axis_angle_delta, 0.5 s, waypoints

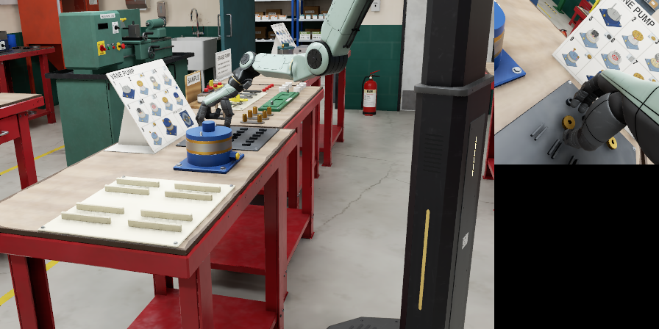R 695 -34 43, 5 3 -100, 82 57 6, 45, tips 19 24 149, 31 88 150, 8 88 150, -13 49 80. Base. Camera -507 1352 490, 58 -76 -30, -80 -60 -2

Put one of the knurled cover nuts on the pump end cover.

position: 0.2 0.0 -1.0; gripper: 3.5; thumb: 0.1 0.5 0.0; index: 0.0 -0.4 0.0; middle: 0.0 -0.4 -0.1; ring: 0.0 0.0 0.0
